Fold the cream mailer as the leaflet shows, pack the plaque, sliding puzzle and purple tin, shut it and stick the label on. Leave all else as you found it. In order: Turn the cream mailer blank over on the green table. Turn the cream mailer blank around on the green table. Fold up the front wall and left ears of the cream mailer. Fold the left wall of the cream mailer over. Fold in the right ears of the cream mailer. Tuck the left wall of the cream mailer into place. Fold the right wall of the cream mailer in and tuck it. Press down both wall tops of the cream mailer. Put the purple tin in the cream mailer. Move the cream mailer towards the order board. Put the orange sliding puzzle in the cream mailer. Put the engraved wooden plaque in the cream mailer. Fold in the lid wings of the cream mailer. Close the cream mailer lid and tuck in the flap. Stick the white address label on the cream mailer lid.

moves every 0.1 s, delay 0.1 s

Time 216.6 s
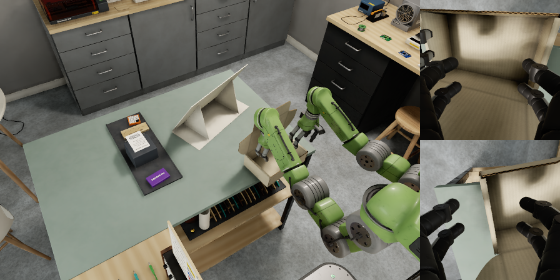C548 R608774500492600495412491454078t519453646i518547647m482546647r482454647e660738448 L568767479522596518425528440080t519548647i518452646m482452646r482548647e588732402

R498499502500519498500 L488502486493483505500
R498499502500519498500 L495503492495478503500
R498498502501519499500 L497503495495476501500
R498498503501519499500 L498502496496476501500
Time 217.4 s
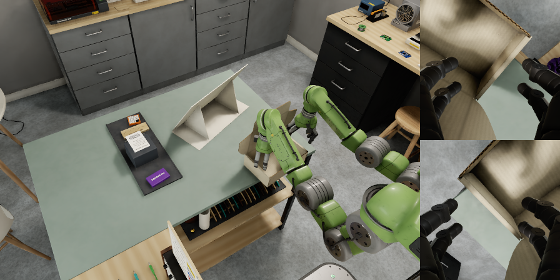C548 R606773503496600499400496508080t519452646i518548647m482548647r482452647e657733448 L560770471506600508471509405080t519548647i518452646m482452646r482548647e590729399

R498498502501519499500 L498502496497476501500
R498498502500519498500 L498502496496476502500
R498498503500519498500 L498502496496476501500e499498504
R499505502500515499500 L498508497497478501500
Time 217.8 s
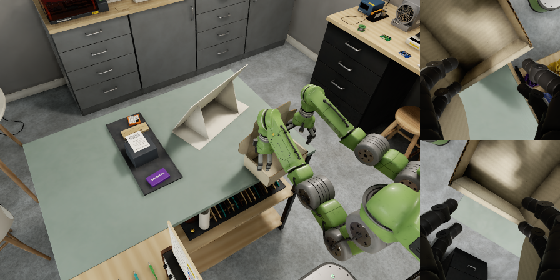C548 R604772504499600500407499536080t519452646i518548647m482548647r482452647e656729449 L559771469502600504505503400080t519548647i518452646m482452646r482548647e590726399

R499514501501511500500 L498516497498483501500
R500514500501506500500 L499516498498490501500
R501507499 L500508498
R501500499500500500500 L501501499500499500500
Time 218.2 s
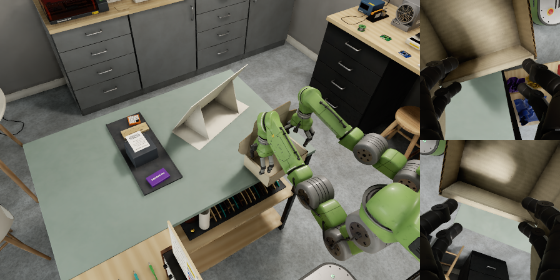C548 R604777505500600500414500551080t519452646i518548647m482548647r482452647e655731449 L557777469500600500530500405080t519548647i518452646m482452646r482548647e590728400

hold
R501499499
R502502498500501500500 L500501499501501500500
R502505496500502500500 L499504499501502500500
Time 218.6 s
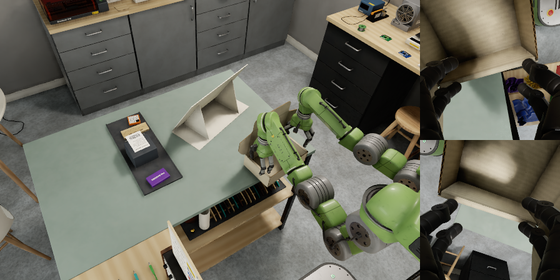C548 R604777505500600500414500551080t519452646i518548647m482548647r482452647e655731449 L558777468500600500531500405080t519548647i518452646m482452646r482548647e590728400

R502506495500502500500 L500507499500502500500
R502506497 L501507499
R501506499 L501506500
R501507499 L501506499
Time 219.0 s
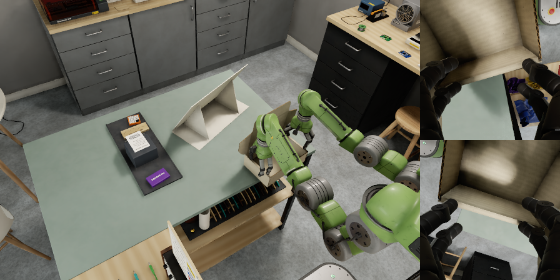C548 R604779504500600500415500553080t519452646i518548647m482547647r482452647e656732448 L557779469500600500529500404080t519548647i518452646m482453646r482548647e590730400

R501509499 L501508499
R501511500 L500511499
R501514500 L500514500m500500501
R501516499t500500501m500501501 L500516499
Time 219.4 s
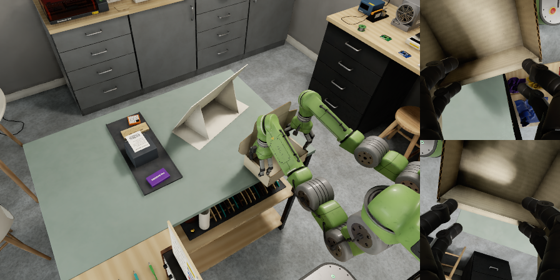C548 R604780504499600501415499553080t519452646i518548647m482547646r482452647e656733449 L557780469500600501529501404080t519548647i518452646m482452646r482548647e590730400

R501517499 L500517499
Rm500501501 Lm500499501
R501517500
Lm500499502
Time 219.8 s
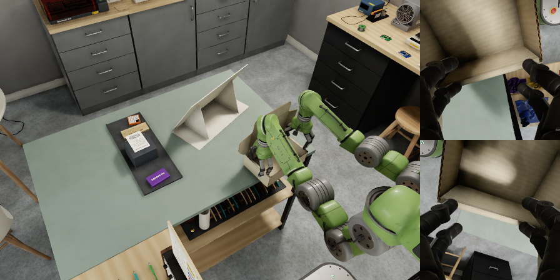C548 R604780504500600501415499553080t519452646i518548647m482548646r482452647e655732449 L557780469500600501529501404080t519548646i518452646m482452646r482548647e590730401

hold
Rt500500502
R501509500 L500509499t500499500
R501495500m500499502 L500495499i500501500m500500501
R512483500501494501500t500505500i500494500m500492501r500506500 L498483489499499500500t500495500i500505500m500504500r500495500
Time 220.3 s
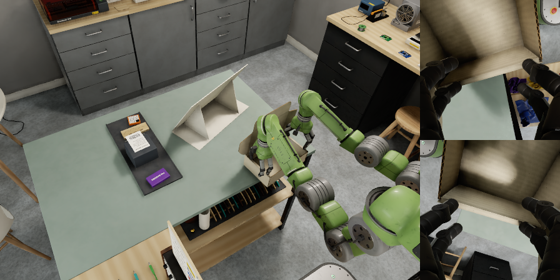C548 R604779504500600500416500554079t519453647i518548647m482549646r482452647e655732449 L557779468500600501529501404080t519548646i518452646m482452647r482548647e590730400

R530473501504485504500t500511499i500488500m500488500r500512500 L494474472500497500500
R547475501506479506500i500488500r500512500 L487476460501494500500t500496500i500505500r500495500
R555484503506477506500t500509499i500488500m500489499r500512500 L477483459502493501500t500496500i500504500m500505500r500496500
R555494507506477505500t500511500i500488500m500488500r500512500 L466492464501492501500t500493499i500511499m500511499r500489499
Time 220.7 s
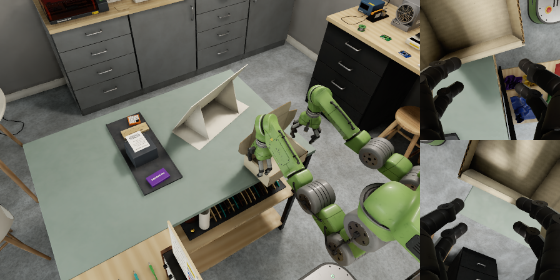C548 R614772506495600504408494538061t518462647i518539647m482539647r482462647e664734445 L553772460500600501533501406071t519543646i518456646m482455647r482543647e591727393

R553500512505477504500t500512500i500488500m500488500r500512500 L459499470501491501500t500481497i500527495m500528495r500473495
R553502515505477504500t500508500i500493500m500492500r500507500e531512494 L456503476501491500500t500497500i500504500m500505500r500496500e482504494
R553501514505477504500t500512497i500482495m500482495r500518495e530508493 L457502481501491501500t500506501i500492501m500492501r500508501e480504498
R554500512505477504500t500502500i500498500m500498500r500503500e517503497 L461501494501492501500e477501507
